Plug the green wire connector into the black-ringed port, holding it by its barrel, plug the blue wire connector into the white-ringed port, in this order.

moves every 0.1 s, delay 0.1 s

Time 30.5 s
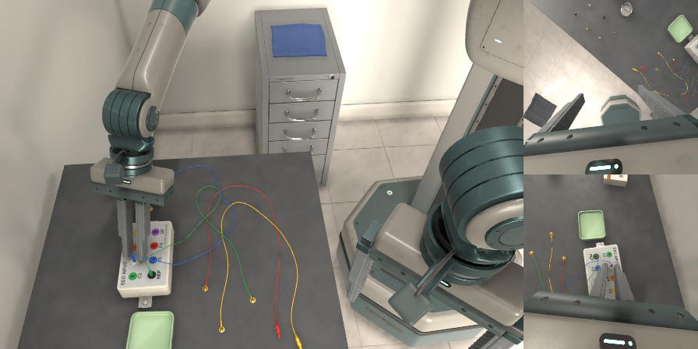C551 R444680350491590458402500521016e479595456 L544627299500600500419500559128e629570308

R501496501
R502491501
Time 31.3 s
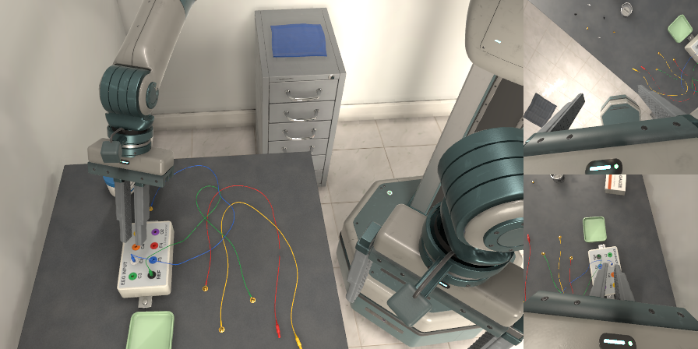C551 R445668353491590458402500522016e478590460 L544627299500600500419500559128e629570308

R521453529
R520461527
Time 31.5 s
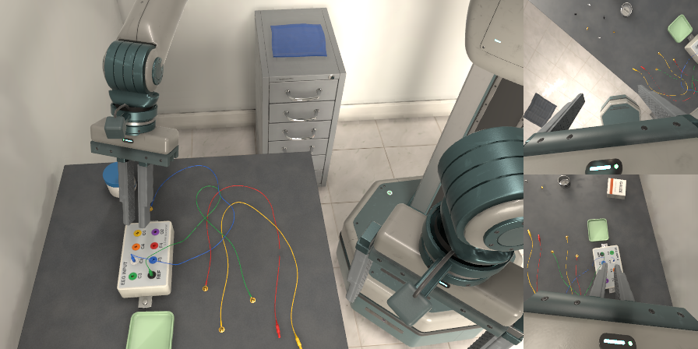C551 R447662356490590457402500522016e478586466 L544627299500600500419500559128e629570308

R516471521
R512480514
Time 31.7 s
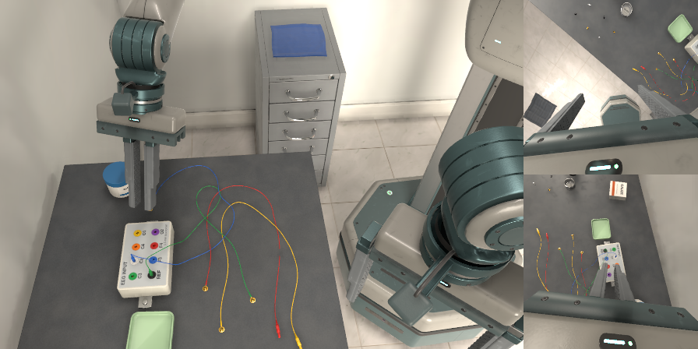C551 R451654361490590457402500522016e478583471 L544627299500600500419500559128e629571308

R507489508
hold
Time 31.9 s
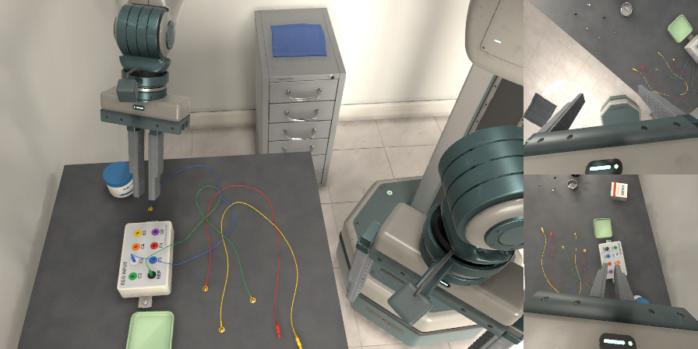C551 R452652363490590457402500522016e478582475 L544627299500600500419500559128e629571308

hold
R502498501
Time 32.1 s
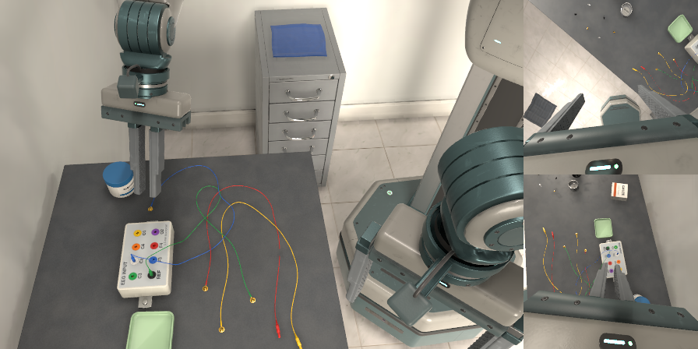C551 R453651364491590458402500521016e479581476 L544627299500600500419500559128e629571308

hold
hold
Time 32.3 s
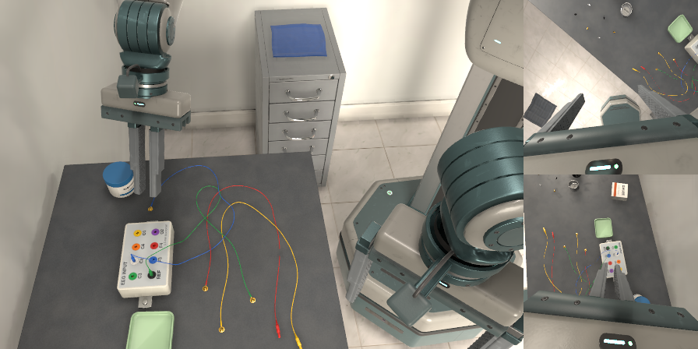C551 R453650364491590458402500521016e479581476 L544627299500600500419500559128e629571308

hold
hold
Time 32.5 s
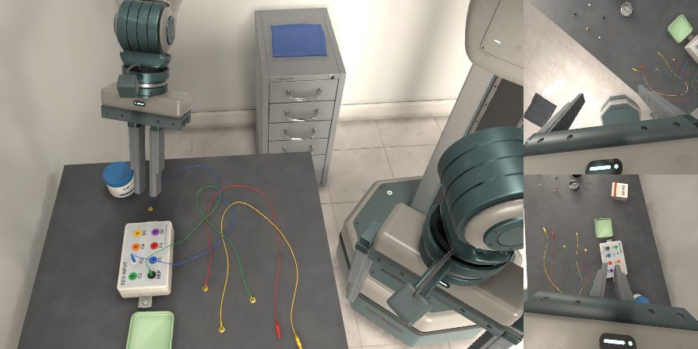C551 R453650364491590458402500521016e479581476 L544627299500600500419500559128e629571308

hold
hold
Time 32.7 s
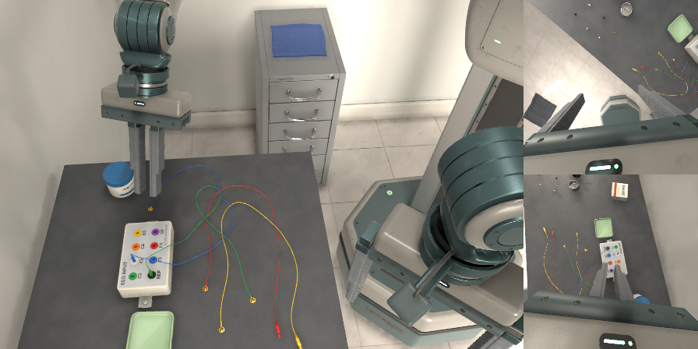C551 R453650364491590458402500521016e479581476 L544627299500600500419500559128e629571308

done
